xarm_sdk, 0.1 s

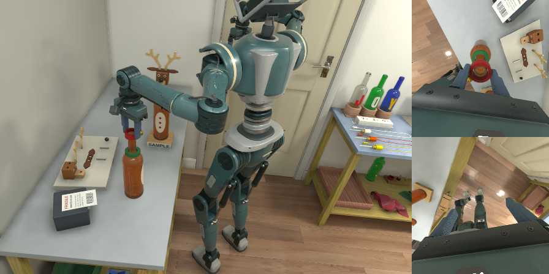R 326 -200 407, 0 0 -100, 0 -100 0, 110. L 111 532 304, 0 0 -100, 97 25 -1, 46. Base. Camera -658 946 926, 57 -58 -58, -65 -75 11
right.set_servo_cartesian([325.6, -200.2, 407.2, -180.0, 0.0, 0.0])
right.set_gripper_position(850)
left.set_servo_cartesian([111.1, 532.0, 304.3, -179.7, 0.1, 104.5])
left.set_gripper_position(353)
base.move(0.0, 0.0, 0.0)

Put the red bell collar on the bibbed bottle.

right.set_servo_cartesian([325.7, -200.1, 407.5, -180.0, 0.0, 0.0])
left.set_servo_cartesian([111.1, 532.0, 272.3, -179.7, 0.1, 104.4])
left.set_gripper_position(320)
base.move(-0.2, 0.1, 0.0)
